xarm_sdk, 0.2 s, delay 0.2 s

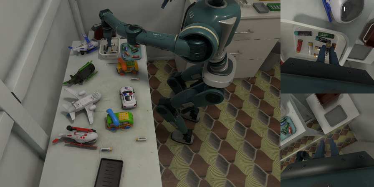R 370 -307 927, 43 8 -90, 17 -99 -1, 18. L 615 55 784, 0 0 -100, 44 -90 0, 13. Base. Camera 7 968 1614, 24 -57 -79, -92 -39 0
right.set_servo_cartesian([370.3, -307.5, 926.9, -179.4, -25.7, 9.6])
right.set_gripper_position(142)
left.set_servo_cartesian([615.3, 54.8, 783.9, -179.9, -0.3, 26.3])
left.set_gripper_position(102)
base.move(0.0, 0.0, 0.0)

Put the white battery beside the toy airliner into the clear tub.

right.set_gripper_position(146)
left.set_servo_cartesian([615.1, 54.8, 777.1, -180.4, -0.3, 26.3])
left.set_gripper_position(67)
